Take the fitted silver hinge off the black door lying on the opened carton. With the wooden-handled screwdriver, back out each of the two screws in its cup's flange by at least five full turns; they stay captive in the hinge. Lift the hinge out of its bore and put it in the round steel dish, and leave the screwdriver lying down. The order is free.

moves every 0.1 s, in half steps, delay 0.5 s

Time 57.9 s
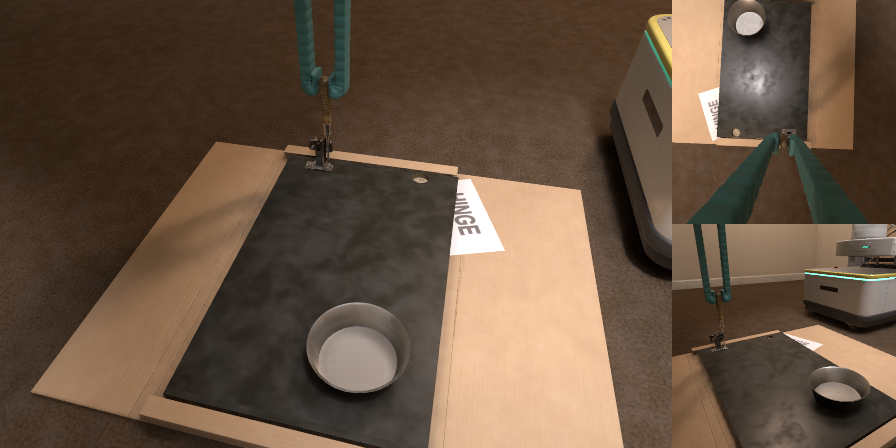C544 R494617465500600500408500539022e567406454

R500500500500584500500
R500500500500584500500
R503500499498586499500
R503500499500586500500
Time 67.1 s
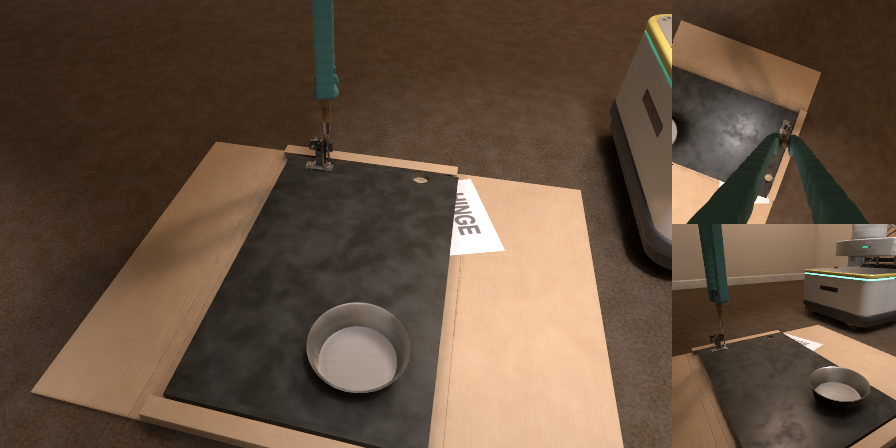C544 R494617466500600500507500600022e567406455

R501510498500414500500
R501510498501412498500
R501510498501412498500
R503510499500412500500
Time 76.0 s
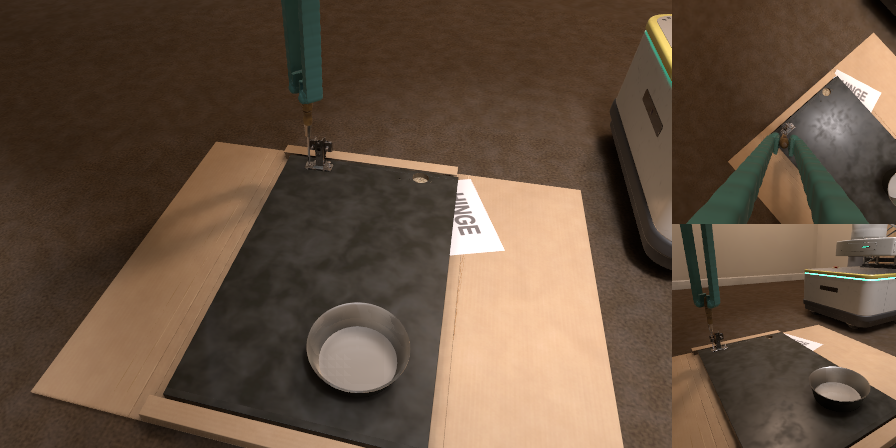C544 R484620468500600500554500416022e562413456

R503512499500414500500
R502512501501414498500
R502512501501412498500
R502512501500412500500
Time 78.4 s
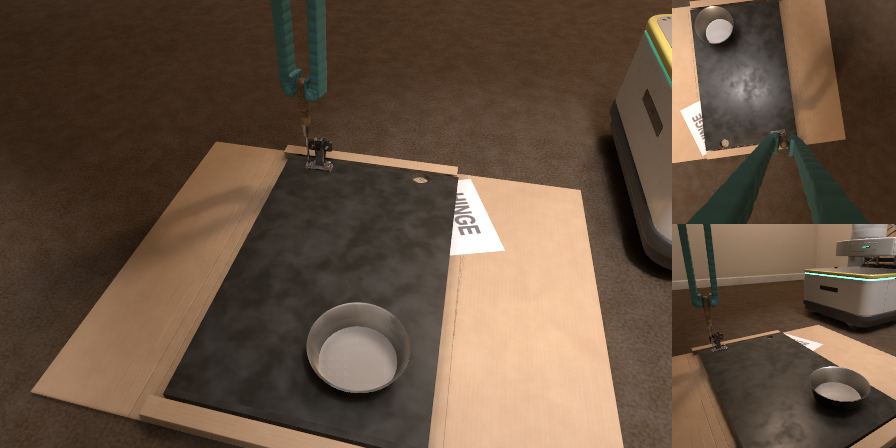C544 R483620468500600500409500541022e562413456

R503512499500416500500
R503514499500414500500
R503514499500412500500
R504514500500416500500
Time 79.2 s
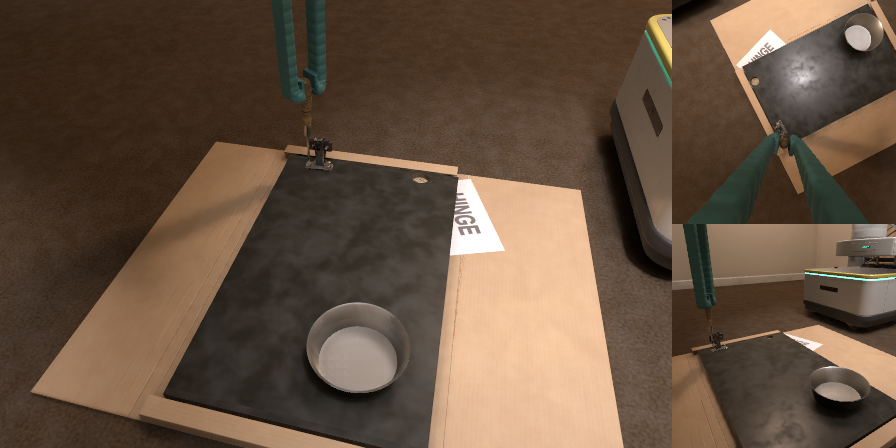C544 R484620468500600500432500427022e562413455

R502506501
R500498500498502499500
R498496499500532500500
R498498499500564500500
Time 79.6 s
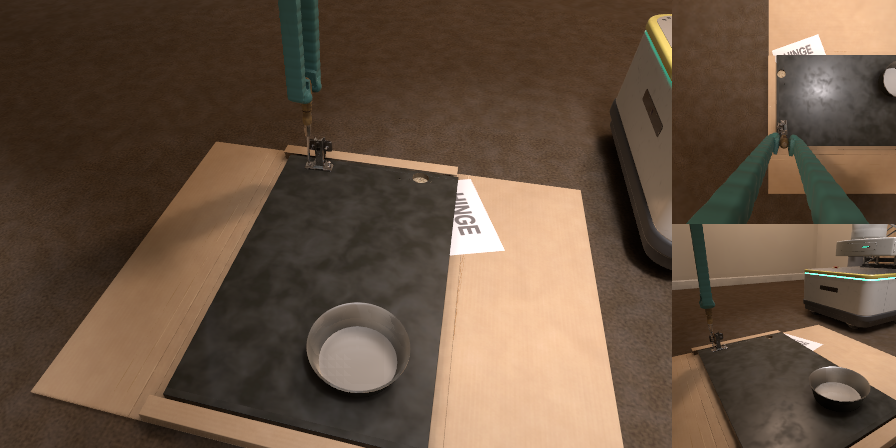C544 R484620468499600500465500406022e562413456

R497498501500582500500
R499500502500584500500
R498498499500582500500
R498500499500582500500
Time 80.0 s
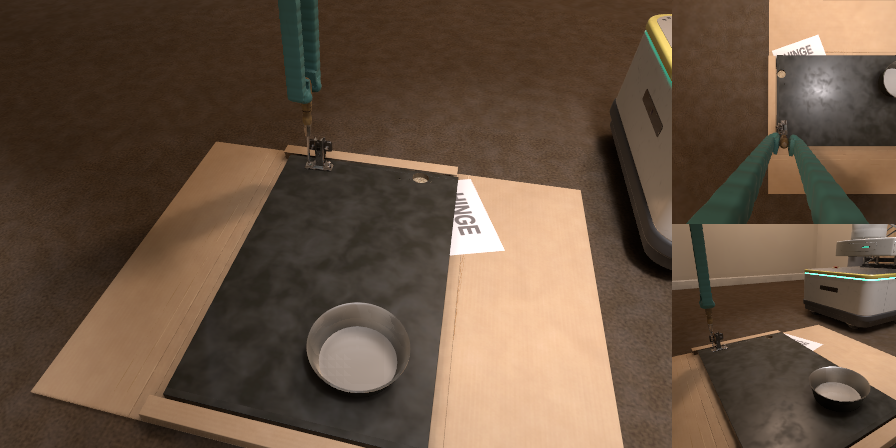C544 R484619468500600500464500407022e563413456

R497500501500584500500
R499500502500584500500
R499500502500584500500
R499498502500584500500
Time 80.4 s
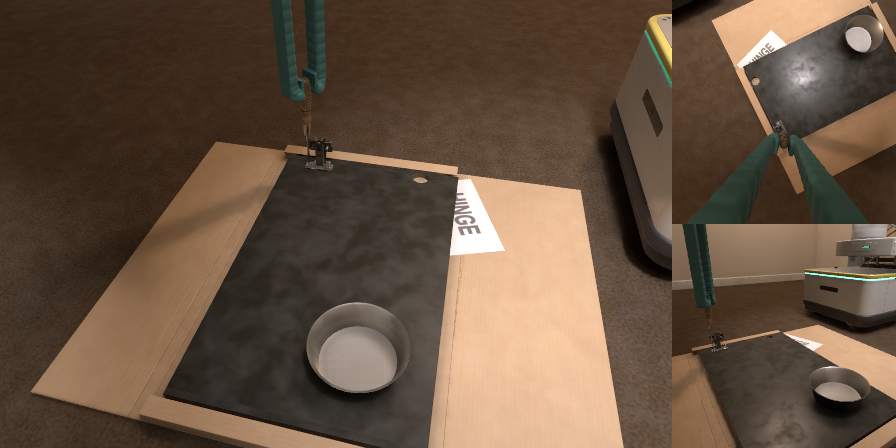C544 R483619468500600500422500438022e563413456

R500500500500586500500
R500500500500586500500
R500500500500584500500
R499498502500584500500
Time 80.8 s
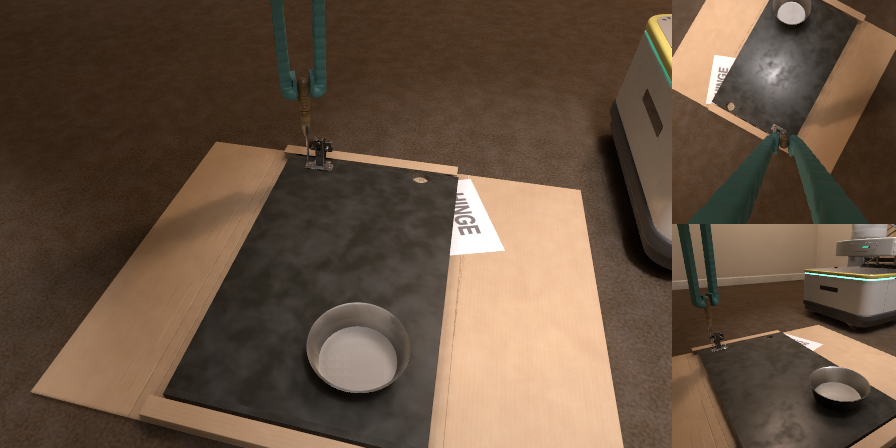C544 R483619468500600500400500494022e562413456

R501498503500586500500
R501500503498586499500
R502500501498584499500
R500500500500584500500
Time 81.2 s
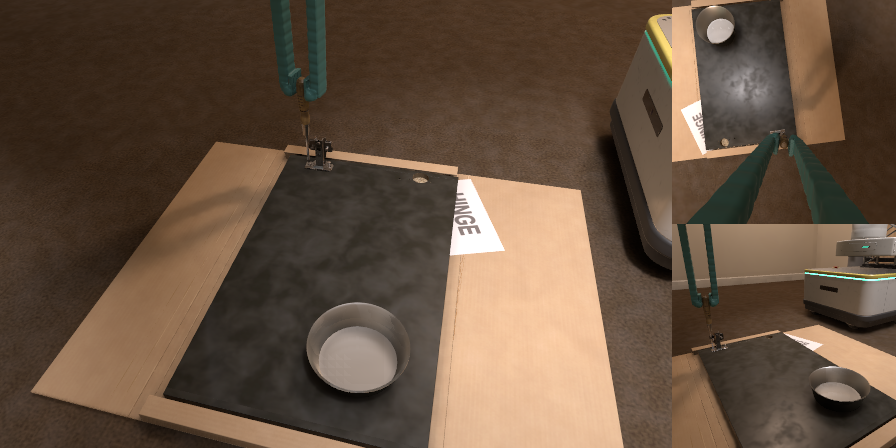C544 R483619468500600500415500553022e562413456

R500500500500586500500
R502500501500586500500
R502500501500584500500
R502498501500584500500
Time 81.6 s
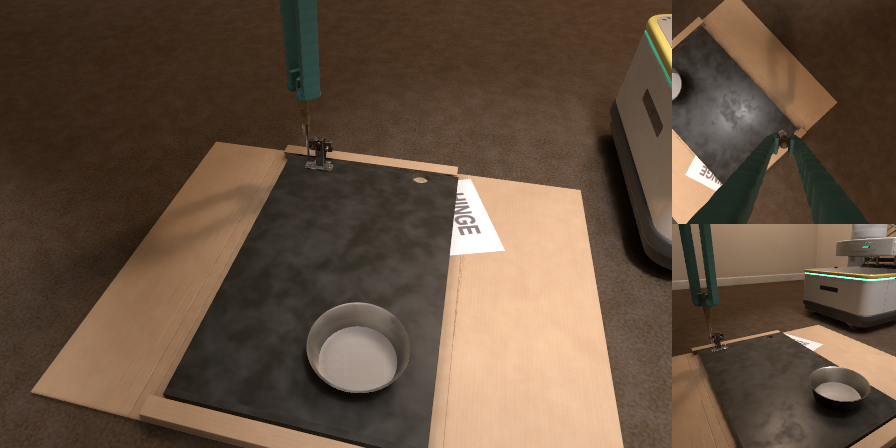C544 R483619468500600500462500593022e562413456

R500498500500586500500
R500500500500586500500
R501500498500584500500
R503500499500584500500
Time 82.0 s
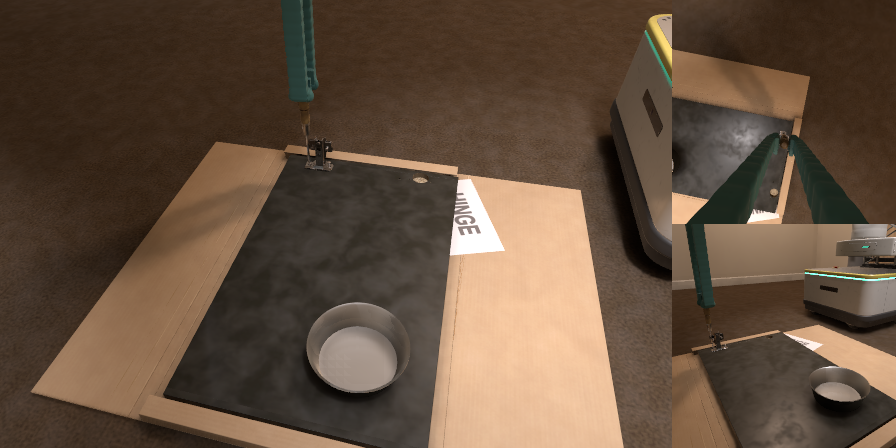C544 R483619468500600500524500597022e562413456

R502498501500586500500
R500500500500584500500
R501500498500582500500
R501500498500582500500
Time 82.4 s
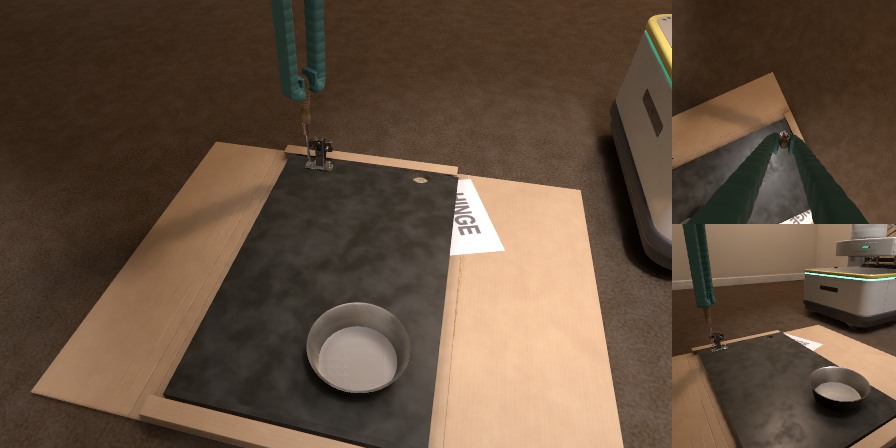C544 R483619468500600500576500565022e562413456

R501498498499584502500
R500498500500584500500
R500498500500584500500
R501500498500586500500
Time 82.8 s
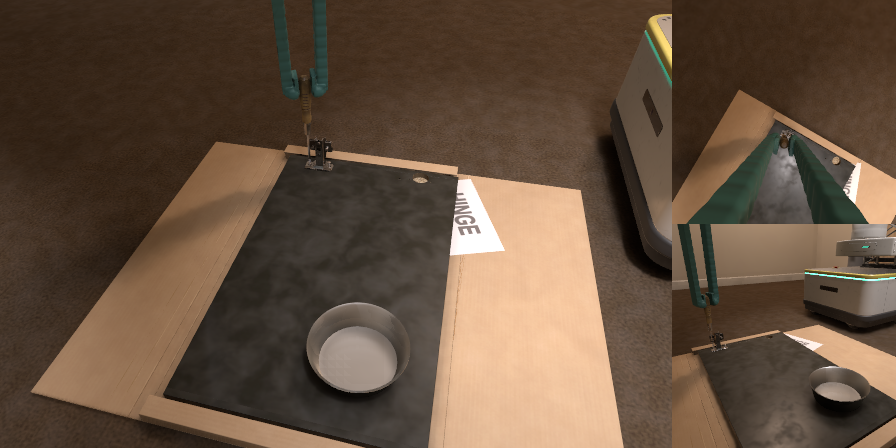C544 R484619468500600500600500509022e562413456

R499500497500586500500
R499500497500584500500
R500500500500582500500
R500500500500578500500
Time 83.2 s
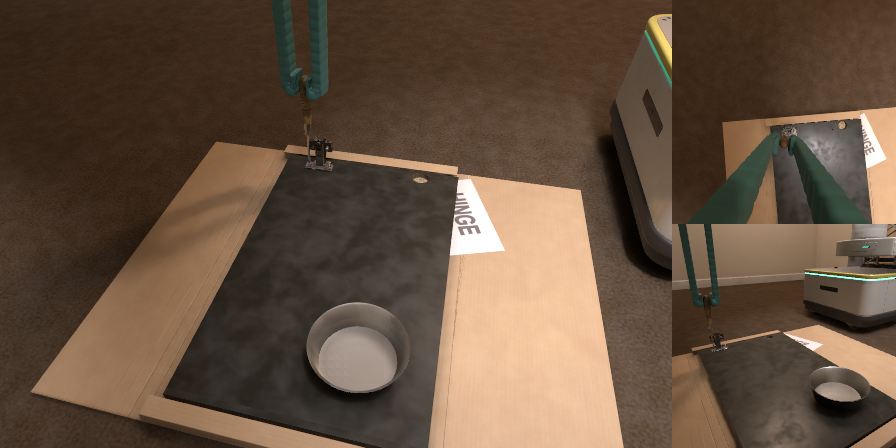C544 R484619468500600500587500450022e563413456

R501506498500552500500
R503512499500518500500
R503510499500474500500
R504512502500438500500
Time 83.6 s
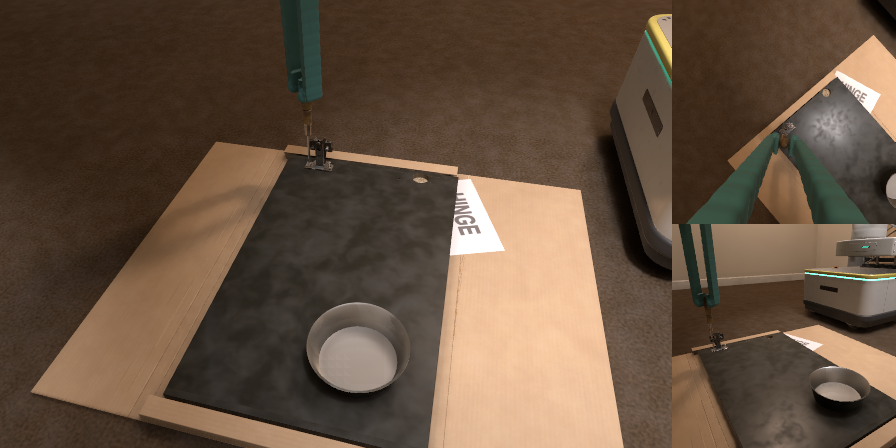C544 R484619468500600500541500409022e562413456

R504512500500420500500
R504510502500414500500
R502510501500412500500
R502510501500410500500
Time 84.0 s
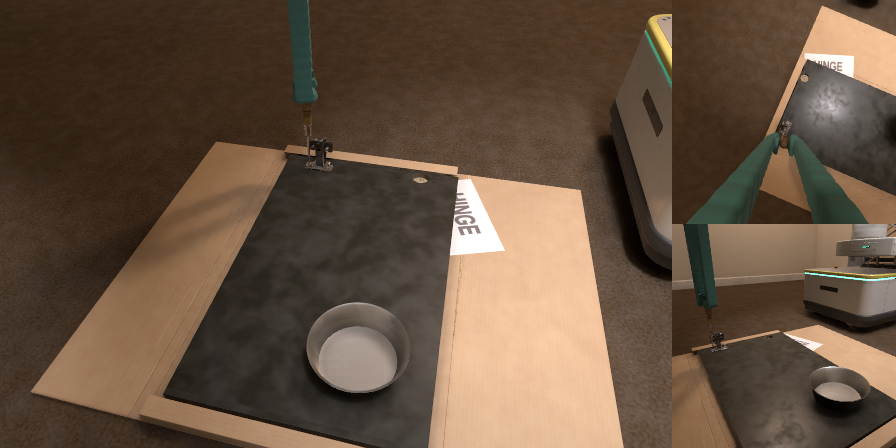C544 R484620468500600500505500400022e562413455

R503510499500410500500
R502510501500412500500
R502510501500412500500
R502512501500412500500
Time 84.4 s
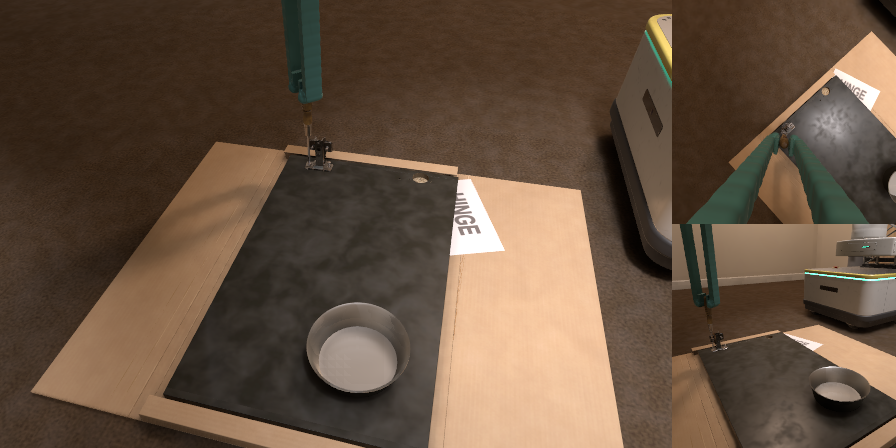C544 R484620468500600500552500415022e563413456

R502510501500414500500
R502510501501414498500
R502512501501412498500
R503512499500410500500
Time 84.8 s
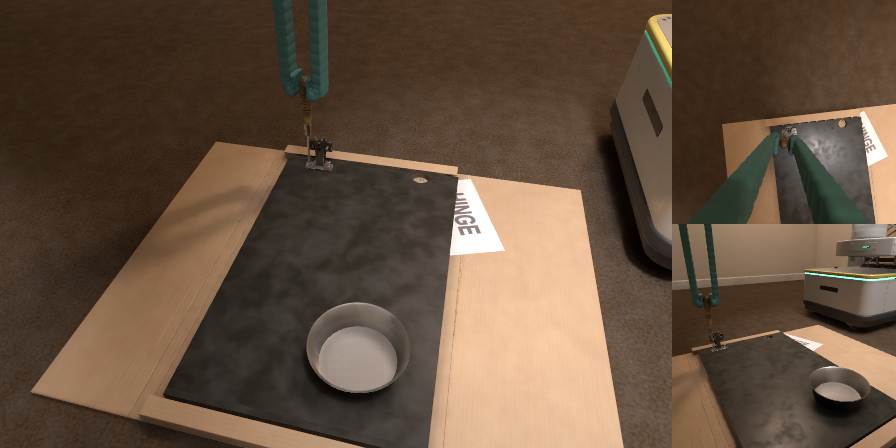C544 R484620468500600500592500461022e563413456

R503510499500410500500
R503510499501412498500
R502512501501412498500
R502510501501410498500
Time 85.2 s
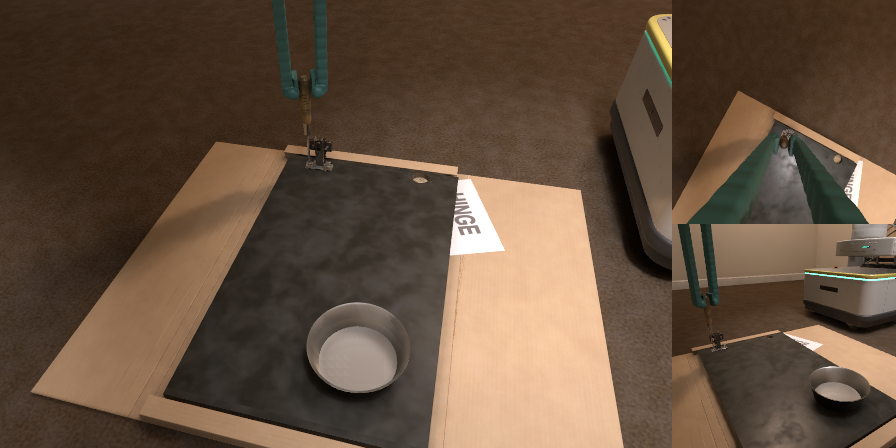C544 R484619468500600500598500521022e563413456

R503510499500410500500
R501512498500412500500
R501512498501412498500
R503512499501410498500
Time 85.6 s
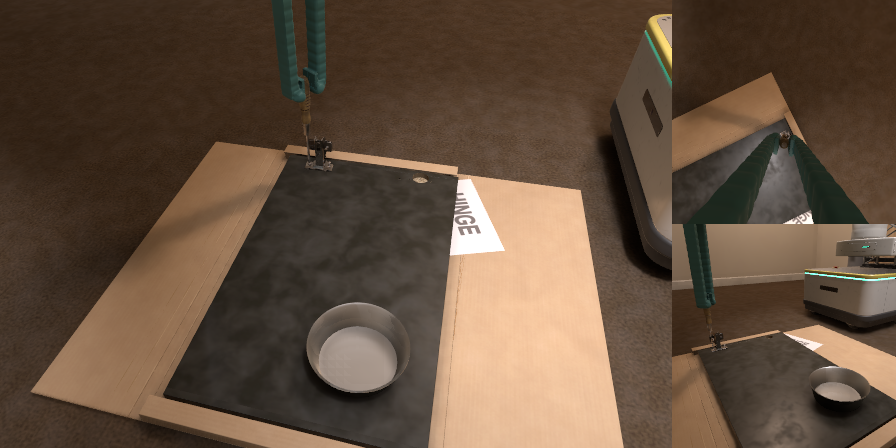C544 R483619468500600500567500574022e563413456

R503512499501410498500
R503512499501412498500
R503512499501412498500
R503512499500410500500
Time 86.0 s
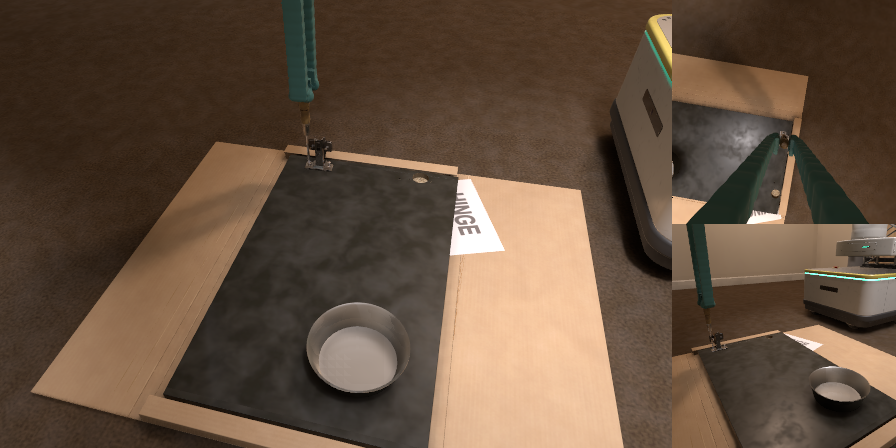C544 R483619468499600500511500599022e563413456

R503512499500410500500
R502512496500412500500
R502512496501412498500
R503512499500410500500
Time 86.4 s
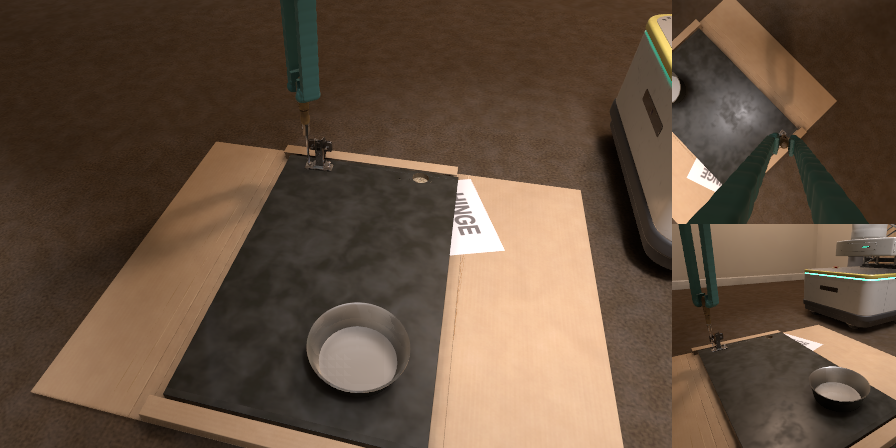C544 R483619468500600500451500587022e562413456

R504512500500410500500
R504512500500412500500
R503512499501412498500
R503512499501412498500
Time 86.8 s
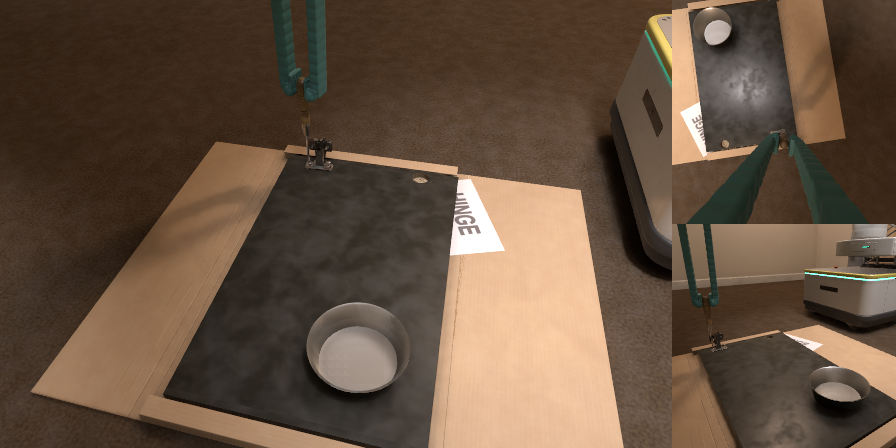C544 R483619468500600500409500542022e562413456

R503512499500414500500
R505512498500414500500
R504512500500412500500
R504512500500414500500
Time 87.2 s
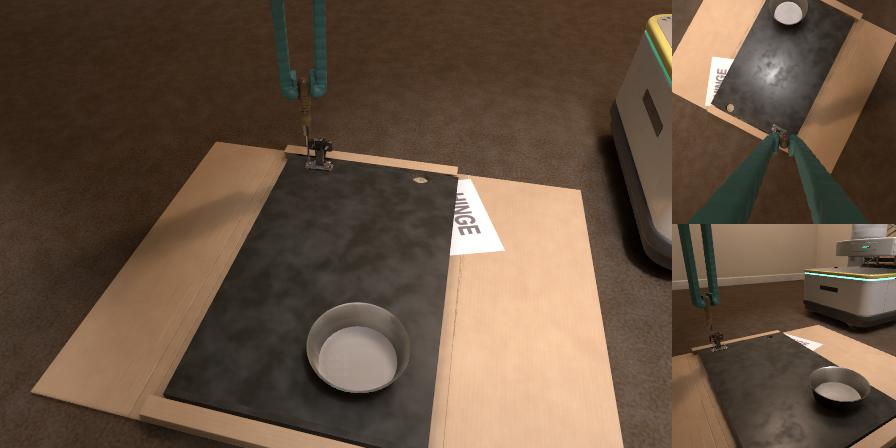C544 R483619468499600500402499481022e562413456

R503512499500440500500
R503512499500472500500
hold
hold
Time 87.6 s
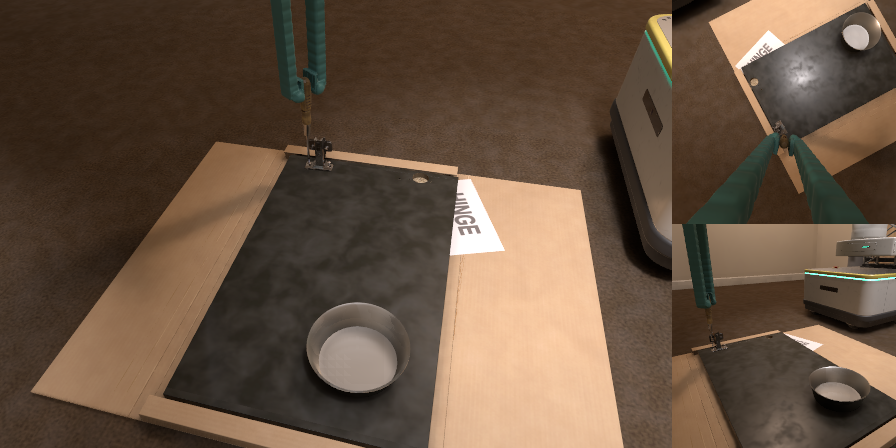C544 R483619468500600500430500428022e563413456

R500504500
R500498500500502500500
R500496500500532500500
R498496499500564500500
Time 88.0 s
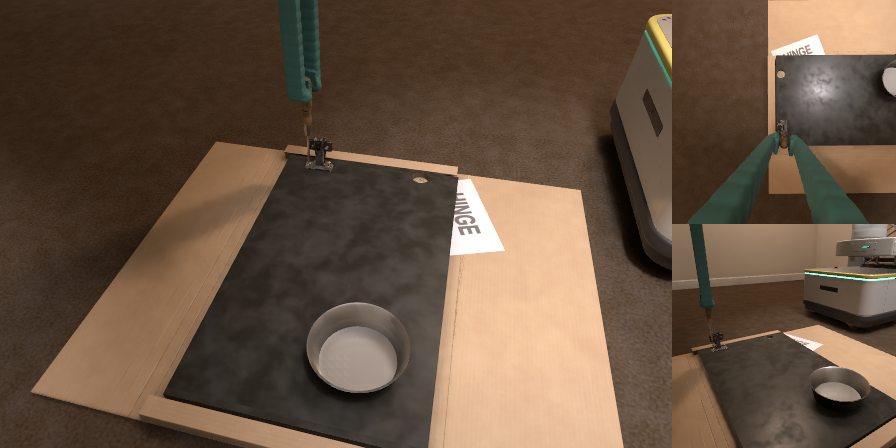C544 R484619468500600500465500406022e563413455

R498500499500580500500
R500500500500582500500
R499500502500582500500
R497498501500584500500
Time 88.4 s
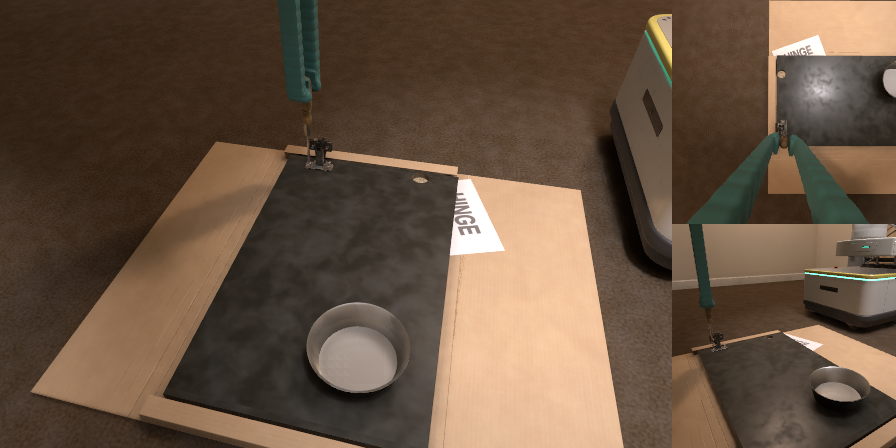C544 R484619468500600500464500407022e563413456

R500500500501584498500
R499498502500584500500
R499500502500586500500
R497500501500586500500
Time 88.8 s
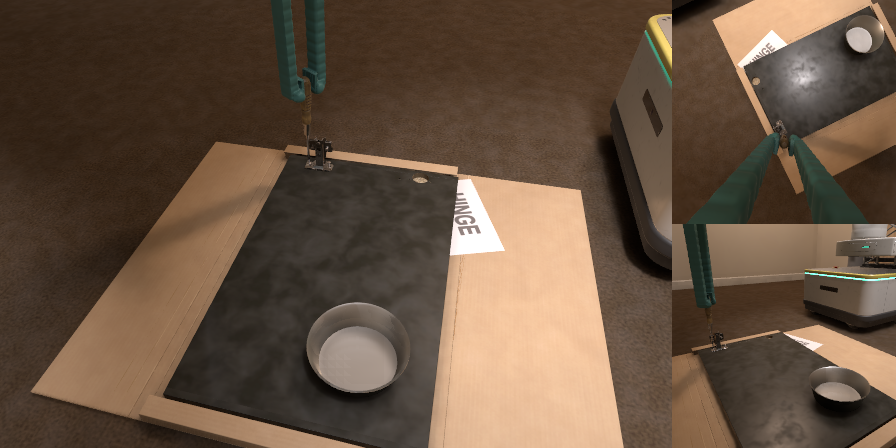C544 R483619468500600500422500437022e563412455

R500500500500584500500
R500500500500584500500
R499498502500586500500
R499500502500586500500
